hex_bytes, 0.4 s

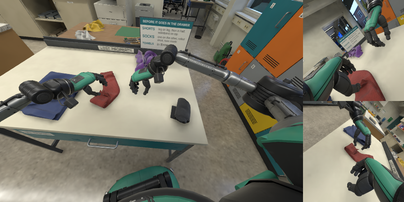R -34 366 340, 1 100 -1, -98 1 19, 28, tips 15 25 124, 21 68 126, 4 68 126, -13 69 122, -27 70 109. L -226 369 355, 21 90 38, -44 44 -78, 39, tips 15 -20 124, 21 -74 125, 4 -74 125, -13 -75 122, -28 -77 109. Base. Head -17 41. Camera 1226, 5 79 62, 100 -6 0

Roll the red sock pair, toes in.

800800800800800800B648008008008008008008008008008008008008008008008139BE7137728077F4960800800800800800800800800800800800800800800800800800800800800
